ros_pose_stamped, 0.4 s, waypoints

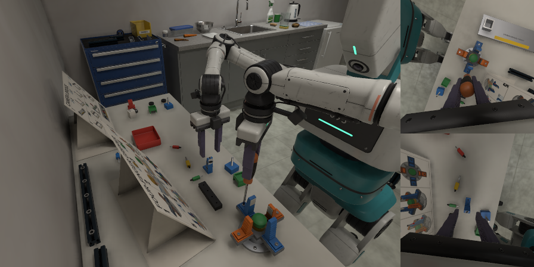R 384 -275 112, 1 0 -100, -100 3 -1, 52. L 401 -50 210, 1 1 -100, 87 50 1, 30. Base. Camera 726 263 636, -40 -71 -57, -86 50 -2
right_pose: {position: {x: 0.3841, y: -0.2753, z: 0.1117}, orientation: {x: -0.696, y: 0.718, z: -0.003, w: 0.001}}
right_gripper: {position: 0.0520}
left_pose: {position: {x: 0.4006, y: -0.0500, z: 0.2102}, orientation: {x: 0.500, y: 0.866, z: 0.004, w: 0.001}}
left_gripper: {position: 0.0296}
base: {forward: 0.0000, left: 0.0000, turn_left: 0.000}

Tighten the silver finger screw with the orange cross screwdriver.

right_pose: {position: {x: 0.3843, y: -0.2752, z: 0.1110}, orientation: {x: -0.696, y: 0.718, z: -0.002, w: -0.001}}
left_pose: {position: {x: 0.4024, y: -0.0495, z: 0.2052}, orientation: {x: 0.715, y: 0.699, z: 0.002, w: 0.001}}
left_gripper: {position: 0.0000}
